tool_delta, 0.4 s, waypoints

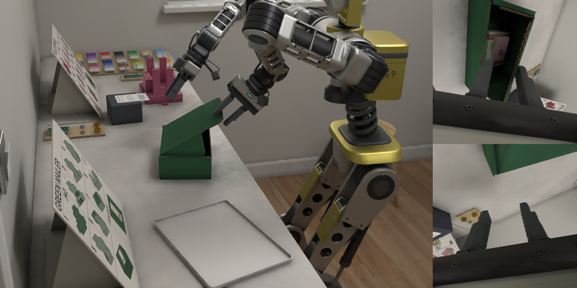R -138 619 1697, -56 77 -29, 20 -21 -96, 44. L 25 628 1540, -71 70 -3, -70 -71 -2, 35. Base. Camera 792, 1 42 91, 100 -1 0

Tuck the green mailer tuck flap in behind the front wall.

R485561558488531499500 L501486506499500500491 B500500500
